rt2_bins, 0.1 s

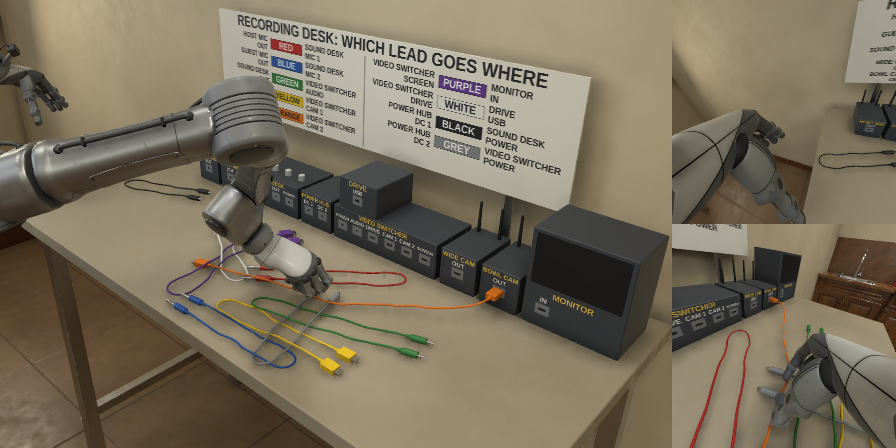R 590 -379 891, 41 10 -91, 23 -97 0, 10, tips 17 32 122, 18 70 124, 7 47 80, -11 43 72. L 501 438 1093, 27 -32 -91, -77 -64 0, 104, tips 9 10 133, 25 -112 135, 6 -113 135, -11 -113 131. Base. Camera -207 -1187 1609, 65 61 -45, 68 -73 0

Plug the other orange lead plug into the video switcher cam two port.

0 128 129 123 128 128 128 230 128 128 128 128 128 128 128 128 128 128 128 128 128 128 128 128 128 128 0 128 128 128 128 128 128 128 128 128 128 128 128 128 128 128
